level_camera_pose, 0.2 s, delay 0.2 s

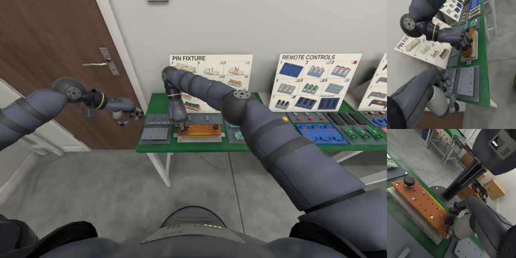R -49 470 384, 1 100 0, 24 0 -97, 18, tips 15 29 124, 24 62 125, 6 62 125, -10 40 63, -21 39 57. L -262 422 367, 1 100 0, -81 1 -58, 11, tips 18 -28 106, 17 -66 108, 7 -43 74, -10 -40 66, -21 -39 59. Base. Head 0 52. Camera 1347, 0 79 62, 100 0 0
R488617346501600500524500403018t500500500i500500500m500500500r500500500l500500500 L435605342501600500419501442011t500500500i500500500m500500500r500500500l500500500 B500500500 E500500

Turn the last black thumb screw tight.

R488618346500600500447500415003t501512497i499492498m500495498r500500496l501500497 L435605342500600500419501442012 E499500
